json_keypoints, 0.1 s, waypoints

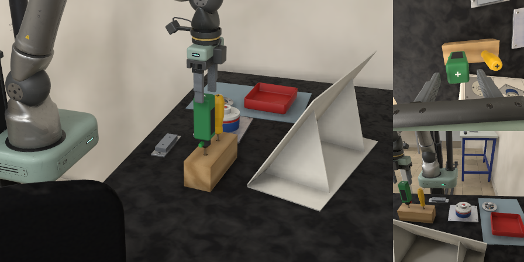R 548 -16 961, 0 0 -100, 8 100 0, 66. Camera 929 -1154 1441, -30 85 -44, 94 33 0
{"arm": {"points": [547.7, -15.3, 1081.2, 544.8, -58.6, 961.4, 551.3, 26.9, 961.0]}}

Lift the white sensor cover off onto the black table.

{"arm": {"points": [545.1, -8.4, 1086.8, 542.1, -50.7, 966.6, 548.2, 34.9, 967.0]}}
